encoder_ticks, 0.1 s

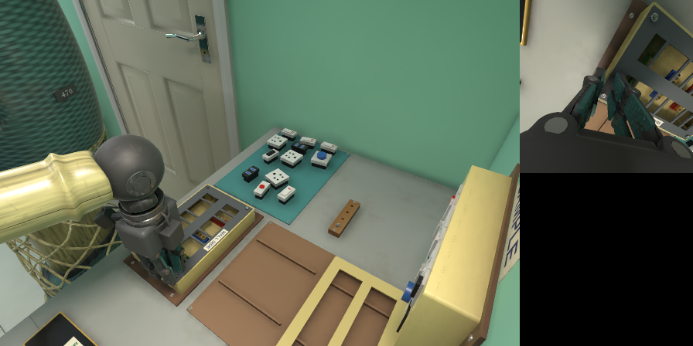R joints 95 59 79 119 -90 -84 -119, 631 -255 840, -3 0 -100, 3 100 0, 16. Torso joints 566. Camera 924 -485 1321, -31 70 -64, 93 37 -4
3123,2720,2952,3405,1025,1096,699,16,566

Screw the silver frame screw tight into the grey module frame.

3124,2724,2946,3403,1019,1096,427,16,568
